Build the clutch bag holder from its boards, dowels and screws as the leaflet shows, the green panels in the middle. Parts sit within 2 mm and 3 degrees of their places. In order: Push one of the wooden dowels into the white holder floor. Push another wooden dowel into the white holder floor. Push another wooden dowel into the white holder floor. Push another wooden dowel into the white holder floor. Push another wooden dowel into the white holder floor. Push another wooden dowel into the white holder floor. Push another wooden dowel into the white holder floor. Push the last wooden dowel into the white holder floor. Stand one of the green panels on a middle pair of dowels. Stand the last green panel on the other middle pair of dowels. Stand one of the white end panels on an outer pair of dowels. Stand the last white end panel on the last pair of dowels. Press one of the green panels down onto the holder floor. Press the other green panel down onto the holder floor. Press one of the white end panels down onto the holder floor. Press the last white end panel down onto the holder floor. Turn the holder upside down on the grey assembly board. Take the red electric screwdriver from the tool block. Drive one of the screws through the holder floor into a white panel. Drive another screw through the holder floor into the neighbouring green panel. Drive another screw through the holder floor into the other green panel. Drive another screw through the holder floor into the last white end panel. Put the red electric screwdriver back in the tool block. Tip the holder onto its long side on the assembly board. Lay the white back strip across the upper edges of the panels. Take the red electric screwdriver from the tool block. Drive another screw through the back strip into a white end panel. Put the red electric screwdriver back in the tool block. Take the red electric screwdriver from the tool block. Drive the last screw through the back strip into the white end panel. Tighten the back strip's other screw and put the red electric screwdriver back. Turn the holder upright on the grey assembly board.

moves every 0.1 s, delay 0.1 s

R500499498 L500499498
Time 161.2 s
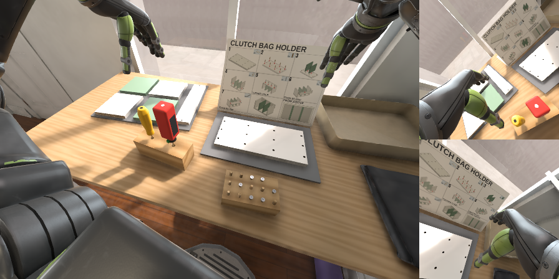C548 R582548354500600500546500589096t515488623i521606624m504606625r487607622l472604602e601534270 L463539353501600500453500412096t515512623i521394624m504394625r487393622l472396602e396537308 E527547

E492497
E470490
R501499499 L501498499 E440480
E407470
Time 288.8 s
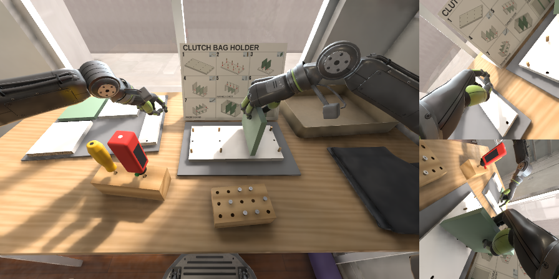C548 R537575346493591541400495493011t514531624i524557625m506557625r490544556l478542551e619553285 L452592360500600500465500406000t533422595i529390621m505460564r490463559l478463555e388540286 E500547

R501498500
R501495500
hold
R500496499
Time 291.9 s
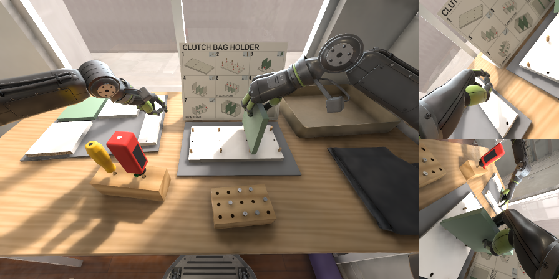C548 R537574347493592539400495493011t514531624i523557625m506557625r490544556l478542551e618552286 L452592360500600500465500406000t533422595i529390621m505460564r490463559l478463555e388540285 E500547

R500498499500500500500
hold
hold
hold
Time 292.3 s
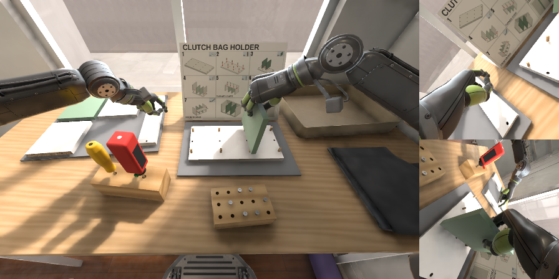C548 R537573347493592539400495494011t514531624i523557625m506557625r490544556l478542551e618552286 L452592360500600500465500406000t533422595i529390621m505460564r490463559l478463555e388540285 E500547

hold
R500498498500501500500
hold
R500498497500501500500
R500499497500502500500
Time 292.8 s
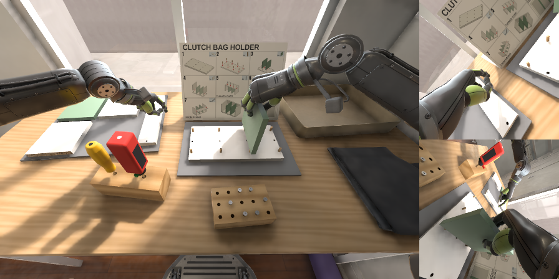C548 R537573346493592539400495495011t514531624i523557625m506557625r490544556l478542551e619552285 L452592360500600500465500406000t533422595i529390621m505460564r490463559l478463555e388540285 E500547

hold
hold
hold
hold
hold
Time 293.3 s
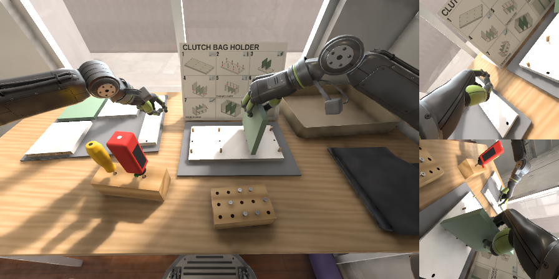C548 R537574346494592539400495496011t514531624i523557625m506557625r490544556l478542551e619552285 L452592360500600500465500406000t533422595i529390621m505460564r490463559l478463555e388540285 E500547

hold
R501498499
hold
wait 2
R500500499
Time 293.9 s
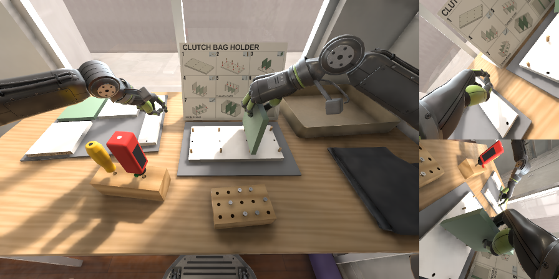C548 R537574346494592539400495496011t514531624i523557625m506557625r490544556l478542551e619552285 L452592360500600500465500406000t533422595i529390621m505460564r490463559l478463555e388540285 E500547

R500503498
R500505498
R500505499
R500507498
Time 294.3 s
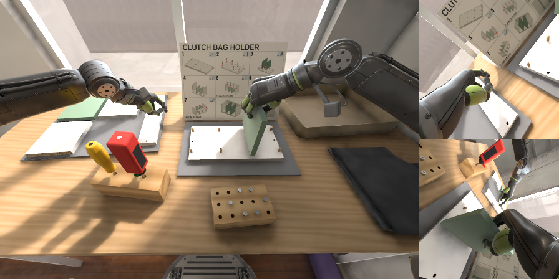C548 R537575346494592539400495496011t513531624i523557625m506557625r490544556l478542551e619553285 L452592360500600500465500406000t533422595i529390621m505460564r490463559l478463555e388540285 E500547

R501510498
R501509498
hold
hold
hold
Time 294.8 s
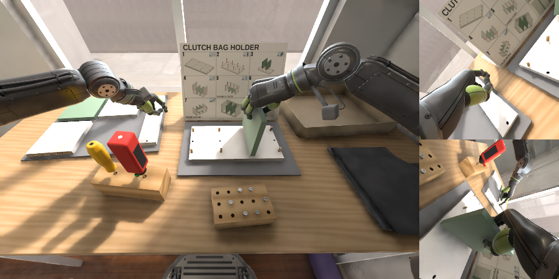C548 R537576347493591540400494496011t513531624i523557625m506557624r490544556l478542551e620554285 L452592360500600500465500406000t533422595i529390621m505460564r490463559l478463555e388540286 E500547

R501504498
R501501498
R501498498
R501496498
R501495498
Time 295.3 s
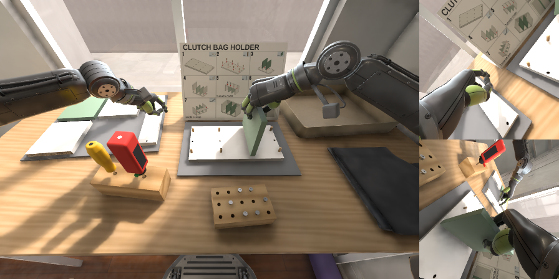C548 R537576346494592539400495496011t513531624i523557625m506557625r490544556l478542551e619553285 L452592360500600500465500406000t533422595i529390621m505460564r490463559l478463555e388540285 E500547

hold
hold
hold
R499498499t501518494i499492497m499490495r500499501l500500501
R499501499t501519494i498491497
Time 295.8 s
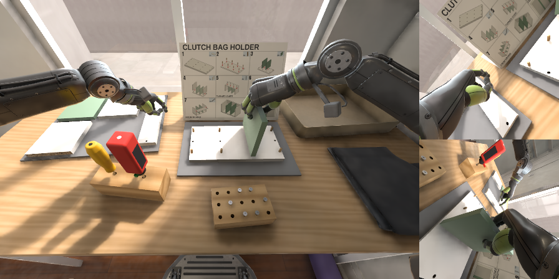C548 R538576346494592539400495496011t514531624i524558625m506558625r490543556l478542551e619553285 L452592360500600500465500406000t533422595i529390621m505460564r490463559l478463555e388540285 E500547

Rt500507498i499497499m500497498r500501500
Rt500499500i500502500m501502500r500501499l500500499
Rt500497500i500504500m501504500
Rt500495500i500505500m500505500
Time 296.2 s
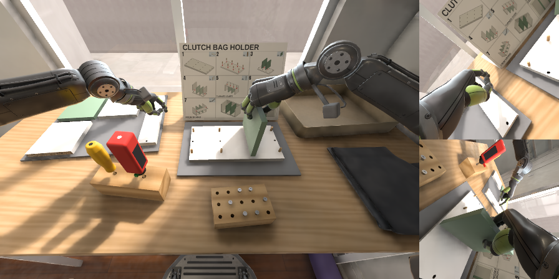C548 R537576346494592539400495496013t513530624i523558625m506558625r490544556l478542551e619553285 L452592360500600500465500406000t533422595i529390621m505460564r490463559l478463555e388540285 E500547

Rt501492500i500510500m500510500r500498503l501498503
Rt502494500r500499503l501498506
Rt501499500r500498506l501499504
R501498499m500501500
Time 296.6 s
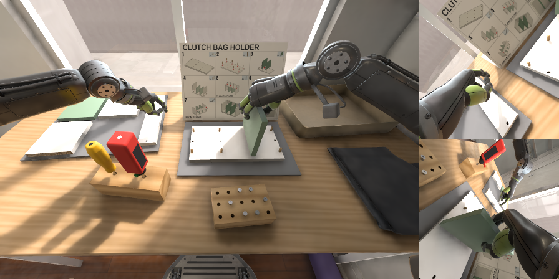C548 R537576346494592539400495496031t514522624i523568625m506569624r490542558l478540555e619553285 L452592360500600500465500406000t533422595i529390621m505460564r490463559l478463555e388540285 E500547

R501489499m500500501l500500502e500493500
R500478499t500501501r500500504e498487502
R499468499r500500503
R499466500500501501500t501493500i500507500m500507500l501500502
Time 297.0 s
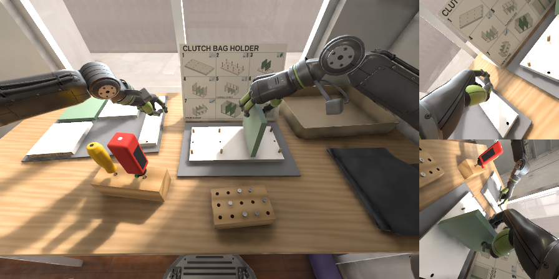C548 R537571346494592539400495496030t514524624i523569625m506569625r490541564l478540557e618550286 L452593360500600500465500406000t533422595i529390621m505460564r490463559l478463555e388540285 E500547

R494469506498501503500t501487500i500513500m500513500r500499502
R487475513496502506500
R478477523494504508500l500500501
R470476530493506508500
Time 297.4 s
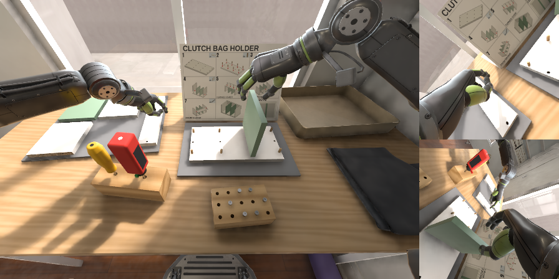C548 R533558350489593535401488499054t515513625i523581625m506581626r490540566l479539559e611546293 L452593360500600500465500406000t533422595i529390621m505460564r490463559l478463555e388540285 E500547

R466473532494508508500
R467470530494509507500
R469466527493510507500e462477518
R471463525493511507500
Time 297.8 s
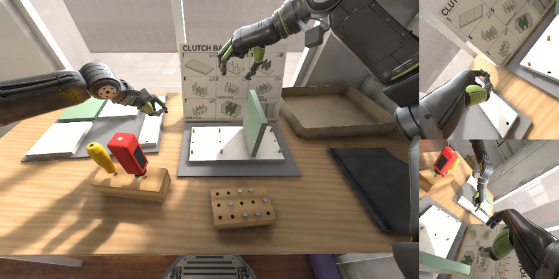C548 R519546364482595526403478513056t515512625i523582625m506582625r490540566l479539559e595538303 L452593360500600500465500406000t533422595i529390621m505460564r490463559l478463555e388540285 E500547

R475458522494513506500
R479455518494514506500
R484453512493515506500
R489456507494516504500
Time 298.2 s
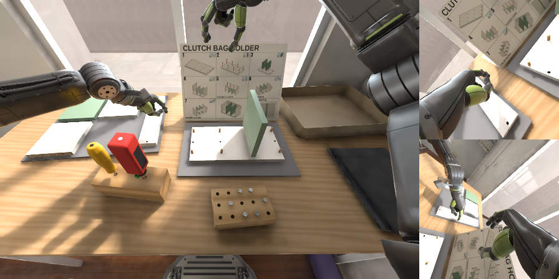C548 R508529373477595519410472534056t515512625i523582625m506582625r490540566l479539559e578526306 L452593360500600500465500406000t533422595i529390621m505460564r490463559l478463555e388540285 E500547

R494468503496514502500
R498482500498510501500
R501492499499506501500
hold
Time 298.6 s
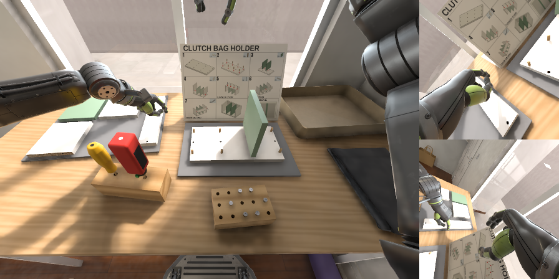C548 R505517374477596517419472551056t515512625i523582625m506582625r490540566l479539559e573519304 L452593360500600500465500406000t533422595i529390621m505460564r490463559l478463555e388540285 E500547

hold
R501499499
hold
hold
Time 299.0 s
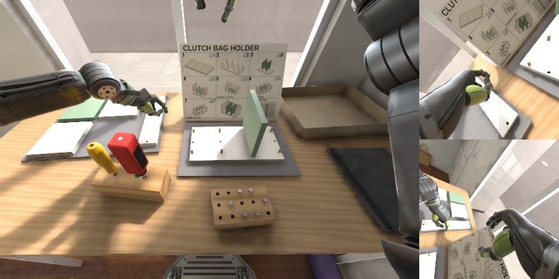C548 R505517374477596517419471552056t515512625i523582625m506582625r490540566l479539559e573519304 L452593360500600500465500406000t533422595i529390621m505460564r490463559l478463555e388540285 E500547

R502496498e500494499 L501495499e501497501
R502490499e500488499 L501489499e501491501
R502483499e500483500 L501483499e501484501
R500478498e498480500 L501478499e501480501
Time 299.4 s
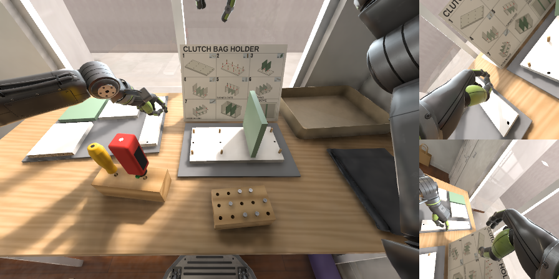C548 R505517374477596517419472552056t515512625i523582625m506582625r490540566l479539559e573518304 L452592360500600500465500406000t533422595i529390621m505460564r490463559l478463555e388540285 E500547

R501474498e495477500 L501474499e501479501
R501474499e495478500 L501474499e501479501
R501477498e498479500 L501477499e501479501
R501480499e499480500 L501479499e501480501
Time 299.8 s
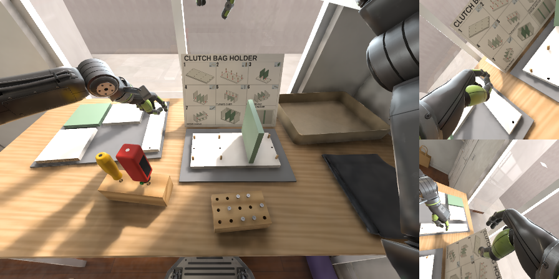C548 R505515374477596517419471552056t515512625i523582625m506582625r490540566l479539559e572516303 L453591360500600500465500406000t533422595i529390621m505460564r490463559l478463555e388539285 E500547

R502479499e499481501 L501479499e501481501
R501478498e499480501 L501478499e500480501
R501479498e499480501 L501479499e501479501
R502479499e499480500 L501479499e501479501
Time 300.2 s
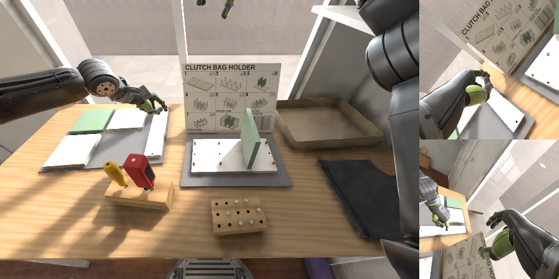C548 R505515374477596517419471552056t515512625i523582625m506582625r490540566l479539559e572518303 L453591360500600500465500406000t533422595i529390621m505460564r490463559l478463555e388540285 E500547

R502480499e499481500 L501479499e501480501
R501479498e499481500 L501479499e500481501
R501479498e499481501 L501479498e500481501
R501478498e499479501 L501478498e500479501
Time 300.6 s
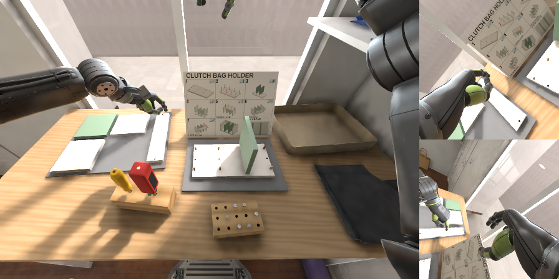C548 R505515374477596517419471552056t515512625i523582625m506582625r490540566l479539559e572516303 L453591360500600500465500406000t533422595i529390621m505460564r490463559l478463555e388539285 E500547

R501480498e500480501 L501479499e501479501
R502484498e503483501 L501483499e501481502
R502491499e502490501 L501490499e501488502
hold
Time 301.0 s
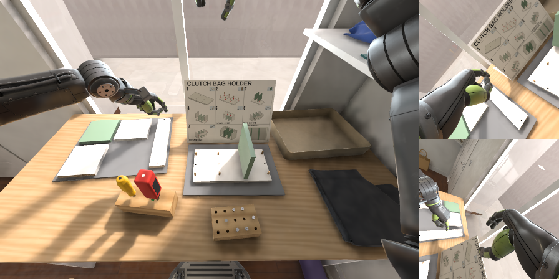C548 R505517374477596517419472552056t515512625i523582625m506582625r490540566l479539559e574518303 L453592360500600500465500406000t533422595i529390621m505460564r490463559l478463555e388540285 E500547

hold
hold
hold
hold
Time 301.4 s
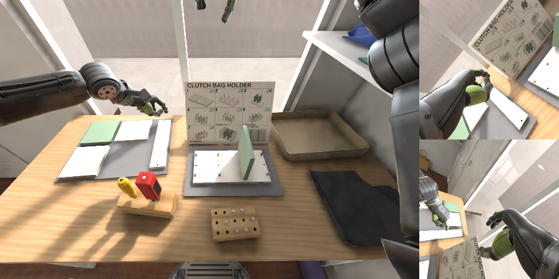C548 R505517374477596517419472552056t515512625i523582625m506582625r490540566l479539559e573518303 L453593360500600500465500406000t533422595i529390621m505460564r490463559l478463555e388540285 E500547

R501498498 B500501500
B501505501
B502511503
B503518506
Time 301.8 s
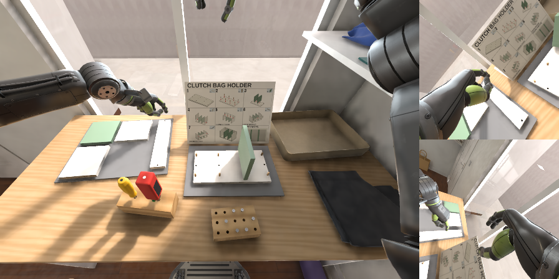C548 R505517374477596517419471552056t515512625i523582625m506582625r490540566l479539559e573518304 L452592360500600500465500406000t533422595i529390621m505460564r490463559l478463555e387540285 E500547

B504525508
B505532510
B506537511
B507542513
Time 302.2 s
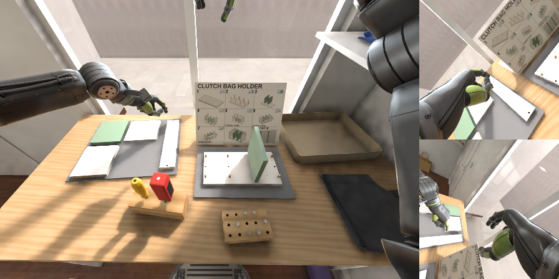C548 R505517374477596517419471552056t515512625i523582625m506582625r490540566l479539559e570518304 L452593360500600500465500406000t533422595i529390621m505460564r490463559l478463555e385540285 E500547

B508546514
B509551516
B509554517
B509557518
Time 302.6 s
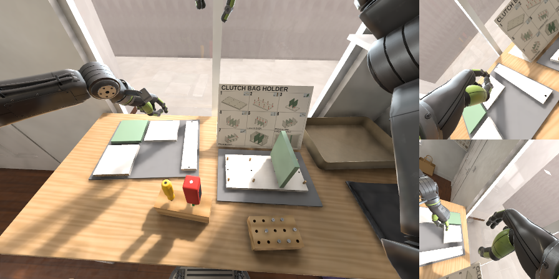C548 R505517374477596517419471552056t515512625i523582625m506582625r490540566l479539559e569518304 L452592360500600500465500406000t533422595i529390621m505460564r490463559l478463555e384540284 E500547

B509559518
B510561518
B510561519
B510561519
